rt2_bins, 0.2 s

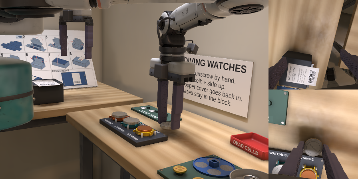R 454 -232 37, 1 0 -100, -31 -95 0, 44. L 527 234 180, 0 0 -100, 0 -100 0, 128. Base. Camera -191 -619 277, 77 61 -20, 62 -78 3

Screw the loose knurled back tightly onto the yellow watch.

0 101 138 145 128 128 128 187 128 128 128 128 128 128 0 128 128 128
